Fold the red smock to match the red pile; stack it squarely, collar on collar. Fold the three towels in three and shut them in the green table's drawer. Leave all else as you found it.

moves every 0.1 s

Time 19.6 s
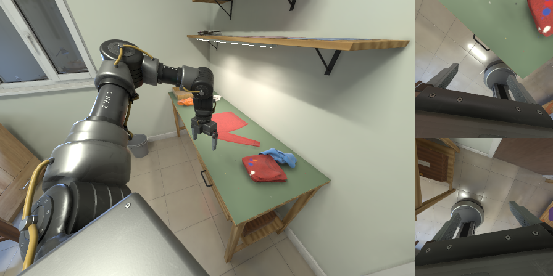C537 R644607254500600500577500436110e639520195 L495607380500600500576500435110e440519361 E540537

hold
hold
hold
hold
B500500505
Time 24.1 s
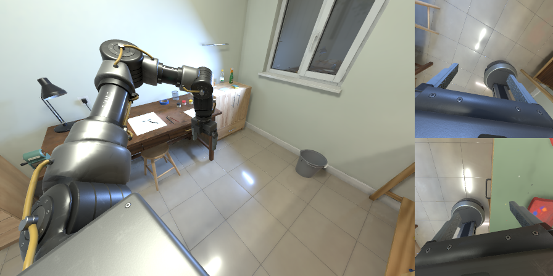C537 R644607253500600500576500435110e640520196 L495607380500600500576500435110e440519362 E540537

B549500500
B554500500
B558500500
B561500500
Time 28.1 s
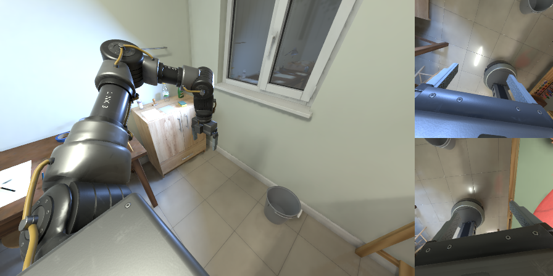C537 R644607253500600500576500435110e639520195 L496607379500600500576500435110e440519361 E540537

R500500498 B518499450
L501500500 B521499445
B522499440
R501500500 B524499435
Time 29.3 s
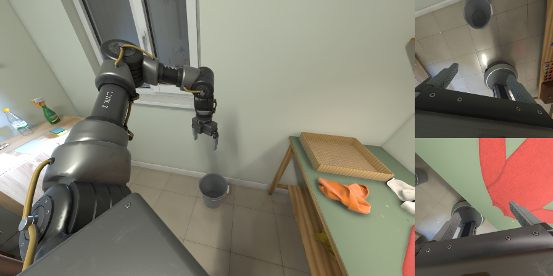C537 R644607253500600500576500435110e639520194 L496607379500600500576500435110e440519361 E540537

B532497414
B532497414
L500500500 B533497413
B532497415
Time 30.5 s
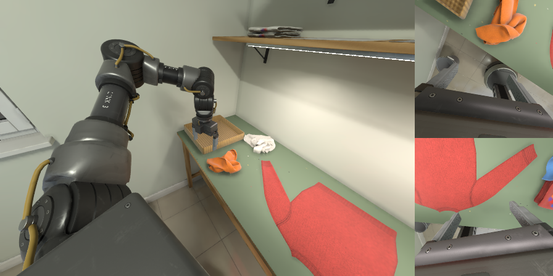C537 R644607253500600500576500435110e639520194 L496608379500600500576500435110e440519361 E540537

B522498438
B521498445
B519498448
R499500501 B517498454
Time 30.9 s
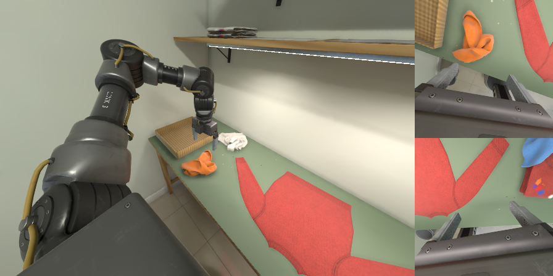C537 R644607253500600500576500435110e639520194 L496607379500600500576500435110e440519361 E540537

B515498459
R499499500 L498499499 B513499465
B510499471
L498500500 B508499476
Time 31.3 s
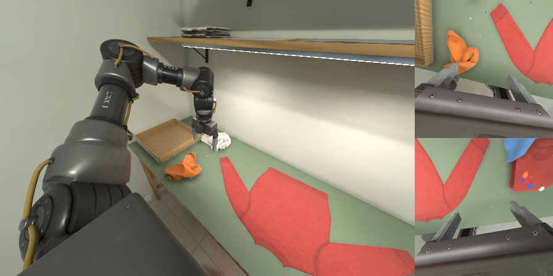C537 R644608253500600500576500435110e639520195 L495607379500600500576500435110e440519361 E540537

B506499481
R499499500 B504499487
R499500501500499500500 L499500500500499500500
hold
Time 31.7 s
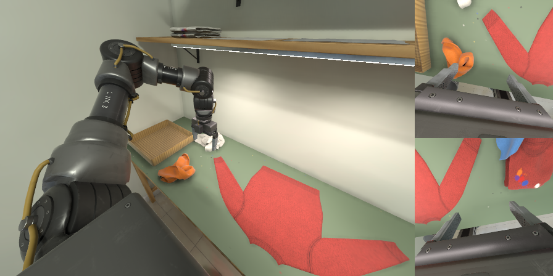C537 R644607253500600500576500435110e639520195 L495607380500600500576501435110e440519361 E540537

hold
hold
hold
hold
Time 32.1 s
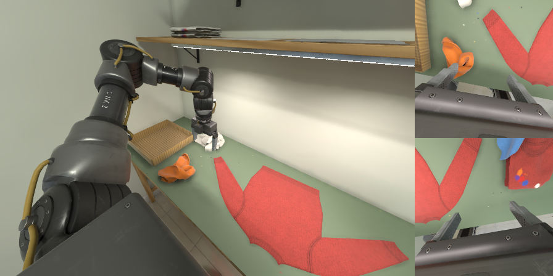C537 R644607253500600500576500436110e639520195 L495607380500600500576500435110e440519361 E540537

hold
hold
hold
B500500500 E493503
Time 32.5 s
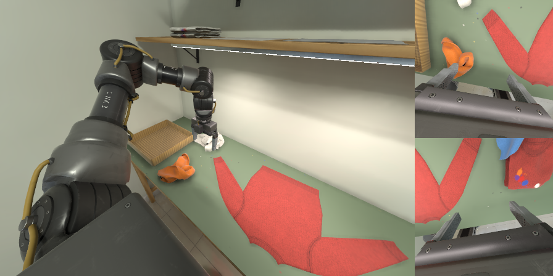C537 R644607253500600500576500436110e639520195 L495607380500600500576500435110e440519361 E540537

E471512
E439526
E406540
E386549
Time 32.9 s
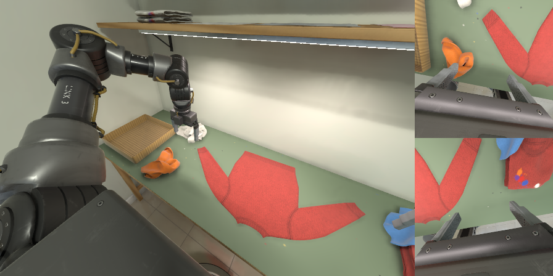C542 R636606283500600500588500452110e643518225 L465606377500600500588500452110e415517348 E529542

E382550
E398543
E431530
hold
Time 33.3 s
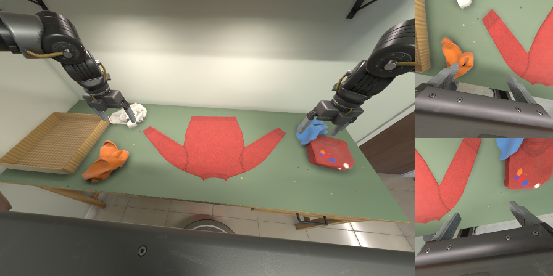C553 R600602339500600500600500495110e631515290 L405602350500600500600500495110e372513302 E503553

hold
hold
hold
hold
hold
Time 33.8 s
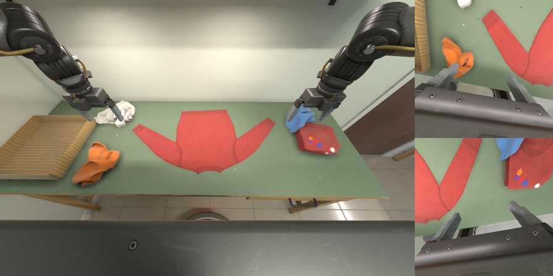C554 R594602345500600500600500500110e628514297 L399602345500600500600500500110e369513295 E500554

R490515505500499500489
R480529510500499500479
R474540513500498500500
R473539514500498500470
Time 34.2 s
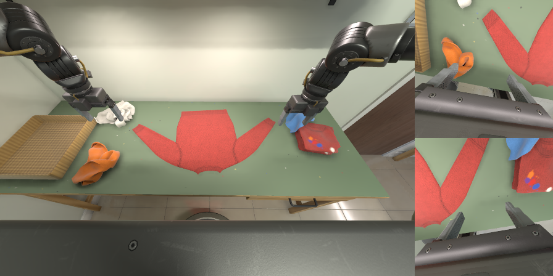C554 R587613348500600499600500502086e624519304 L399602345500600500600500500110e369513295 E500554

R474539513
R474539512501498500489e482528524
R474539512e482532523
R474539513501498500489e479530522
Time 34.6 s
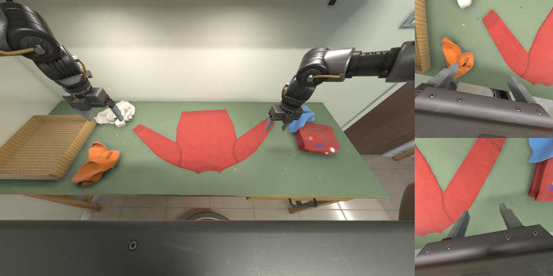C554 R577628353501600500600499504061e616530314 L399602345500600500600500500110e368513296 E500554

R474539513
R474539513500498501489
R476538511500498501500
R480536510
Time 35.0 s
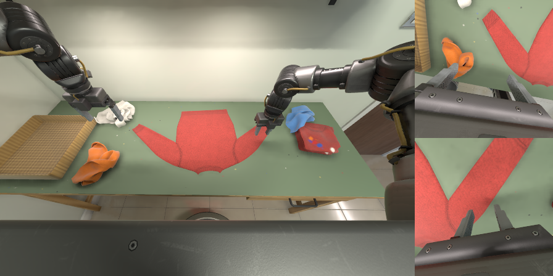C554 R567643358500600499600500507046e606540322 L399602345500600500600500500110e369513295 E500554

R486533507501499500500
R491530504
R496528502
R498524501
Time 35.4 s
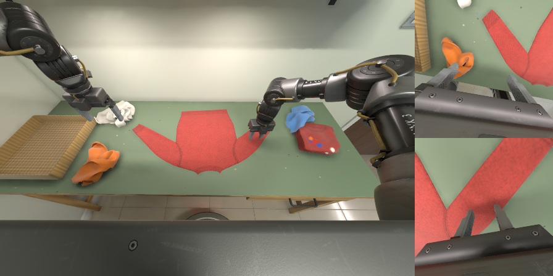C554 R564655360500600500600500507046e600549325 L399602345500600500600500500110e369513295 E500554

R500516500
hold
hold
hold
hold
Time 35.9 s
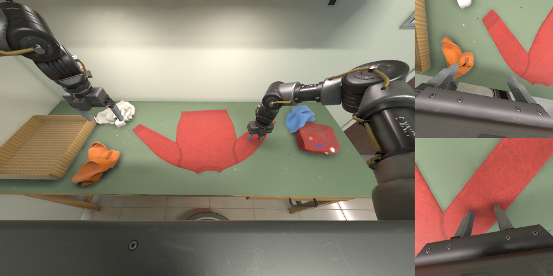C554 R564657360500600500600500507046e600552325 L399602345500600500600500500110e369513295 E500554

hold
R500502500
R500505500
hold
hold
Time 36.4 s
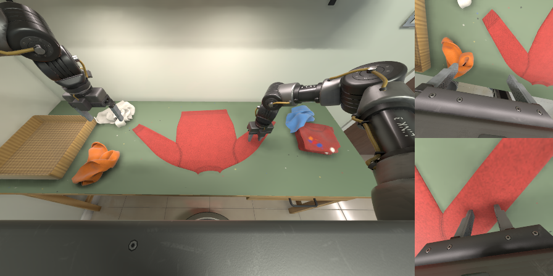C554 R564658360500600500600500507046e600553326 L399601345500600500600500500110e369513296 E500554

hold
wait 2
R499502499500500500496
R498502499500500500490
R497502499
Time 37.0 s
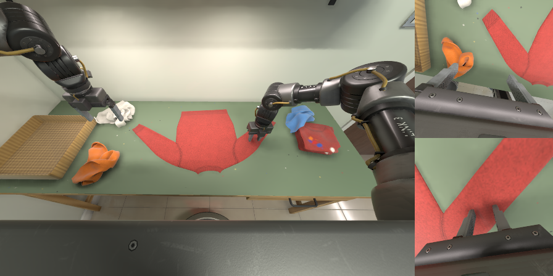C554 R563658360500600500600500507036e599553326 L399602345500600500600500500110e369513296 E500554

R497502499500500500492
R497502500
R497502500500500500494
R496502499
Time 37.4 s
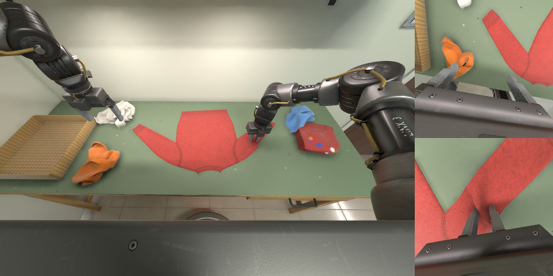C554 R562658360500600500600500507026e599553326 L399601345500600500600500500110e369513296 E500554

R496502499500500500495
R496502499
R496502499499499500495
R496502499
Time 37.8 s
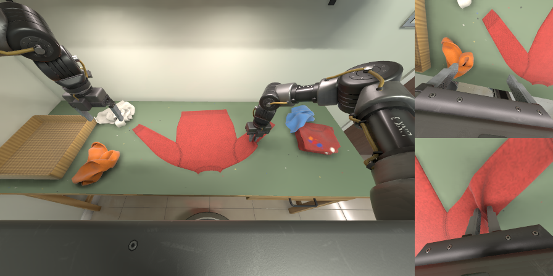C554 R561658360501600500600499507016e598553326 L399601345500600500600500500110e369513296 E500554

R496502500500500500495
R496502500
R496502500500500501497
R496502499
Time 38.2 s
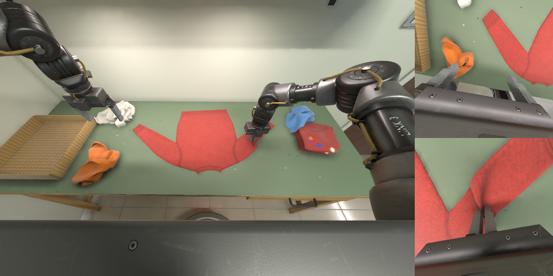C554 R560658360500600500600500507006e597553326 L399601345500600500600500500110e369513296 E500554

R496502499500500501495
R496502499500500500500
R496501499
hold
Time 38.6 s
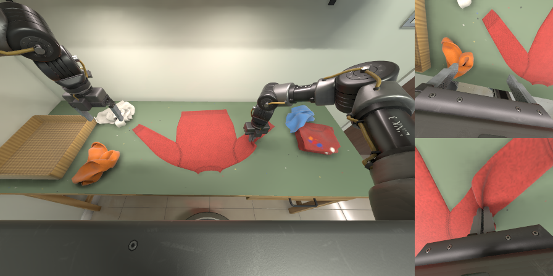C554 R559658360501600500600499507003e597553327 L399601345500600500600500500110e369513296 E500554

hold
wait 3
R496490500e499490500 Le500499500
R493479499500500502500e502482500
R490471500e500479499
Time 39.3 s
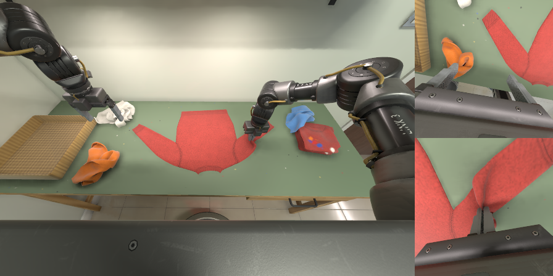C554 R558655359500600501600500507003e596550326 L399602345500600500600500500110e369513295 E500554

R490471498
R487472499499500501500
R485472499499500502500
R483475499
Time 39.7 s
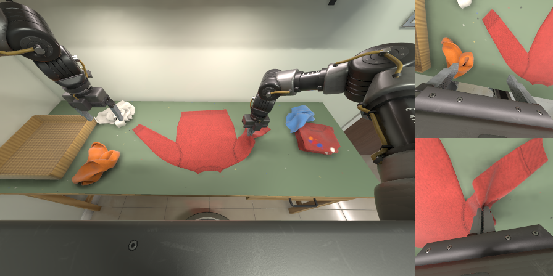C554 R553644359497600500600503507003e596543326 L399601345500600500600500500110e369513295 E500554

R482476498500500501500
R480477498500500501500
R478478498500500502500
R476480498
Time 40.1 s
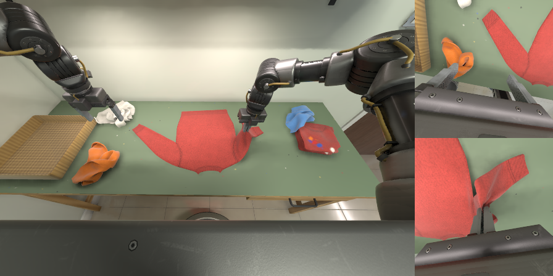C554 R545635358496600500600504507003e593538327 L399602345500600500600500500110e369513295 E500554

R475482499
R474484498500500501500
R473487498500500502500
R472489497
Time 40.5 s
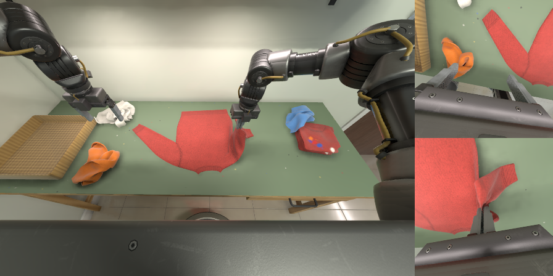C554 R535628358494600500600506507003e587535328 L399602345500600500600500500110e369513295 E500554

R472491498500500502500
R471493498
R471495498500500502500e479495503
R470498497e478497503
